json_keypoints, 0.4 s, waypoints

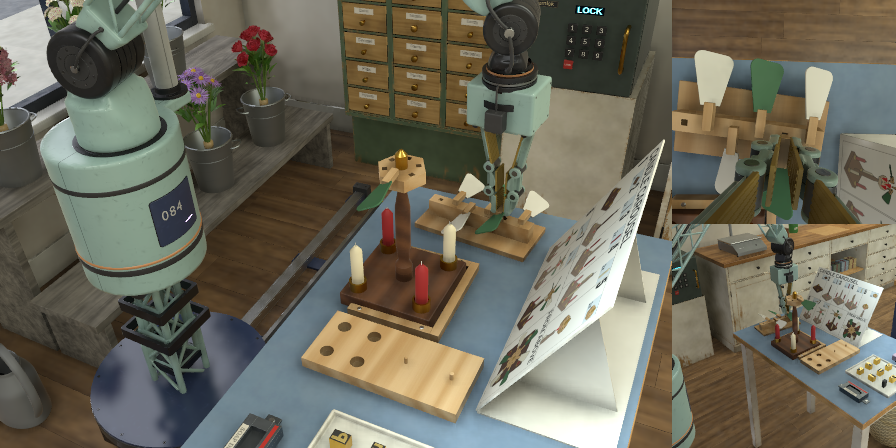R 804 185 932, 3 0 -100, 100 -8 3, 11. Camera 1117 -873 1666, -44 68 -58, 86 50 -7
{"arm": {"points": [801.1, 185.1, 1052.1, 789.1, 186.7, 931.7, 819.5, 184.1, 932.5]}}

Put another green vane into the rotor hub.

{"arm": {"points": [797.7, 165.8, 1122.9, 789.1, 162.0, 1002.9, 808.0, 168.4, 1003.0]}}
